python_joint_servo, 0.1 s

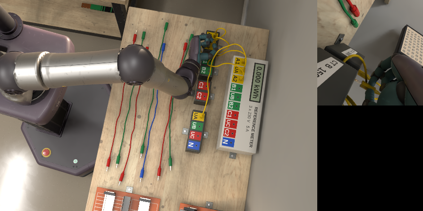R joints -15 74 4 86 -69 -67 -69, 576 358 99, 74 65 -19, -67 74 -7, 0, tips 18 37 106, 19 56 108, 7 45 63, -10 43 56, -22 42 51. Torso joints 795. Base. Camera 540 -175 1435, -7 19 -98, 96 28 -2
arm.servo_j([-0.256, 1.286, 0.073, 1.493, -1.209, -1.164, -1.198])
arm.gripper.move(0.000)
arm.move_thumb(0.018, 0.037, 0.106)
arm.move_index(0.019, 0.056, 0.108)
arm.move_middle(0.007, 0.045, 0.063)
arm.move_ring(-0.010, 0.043, 0.056)
arm.move_little(-0.022, 0.042, 0.051)
torso.move(0.795)
base.move(0.000, 0.000, 0.000)

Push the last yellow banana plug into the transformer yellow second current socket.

arm.servo_j([-0.255, 1.295, 0.073, 1.485, -1.208, -1.167, -1.205])
arm.move_thumb(0.022, 0.064, 0.086)
arm.move_index(0.025, 0.031, 0.086)
arm.move_middle(0.007, 0.044, 0.063)
arm.move_ring(-0.010, 0.044, 0.055)
arm.move_little(-0.021, 0.041, 0.051)
